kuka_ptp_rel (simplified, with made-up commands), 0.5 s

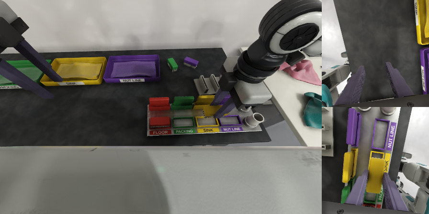R joints 93 54 -84 132 98 -96 -14, 325 -193 122, -1 0 -100, -100 -5 1, 33. L joints 106 70 -78 121 109 -109 -35, 347 311 221, 0 0 -100, 100 1 0, 50. Torso joints 363. Base. Head 0 60. Camera 137 0 465, 50 0 -87, 0 -100 0

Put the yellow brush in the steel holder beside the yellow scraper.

R: PTP_REL {A1 -5.60, A2 0.39, A3 -3.78, A4 0.64, A5 -8.02, A6 3.93, A7 -0.21}
R: GRIP(25.4)
L: PTP_REL {A1 -0.02, A2 0.00, A3 -0.02, A4 -0.07, A5 -0.03, A6 0.00, A7 -0.07}
